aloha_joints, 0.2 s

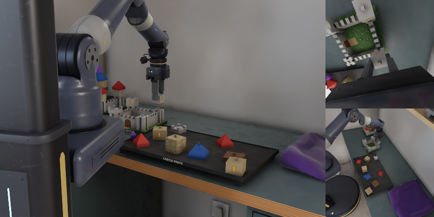R joints 6 68 47 0 65 -81, 677 -66 854, 0 0 -100, 97 -26 0, 37. Torso joints 527. Base. Camera -829 -440 1202, 94 22 -25, 23 -97 1
[0.107, 1.185, 0.819, -0.002, 1.133, -1.416, 0.33, 0.527, 0.000, 0.000, 0.000]

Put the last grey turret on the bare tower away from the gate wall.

[0.107, 1.189, 0.817, -0.001, 1.130, -1.416, 0.00, 0.527, 0.000, 0.000, 0.000]
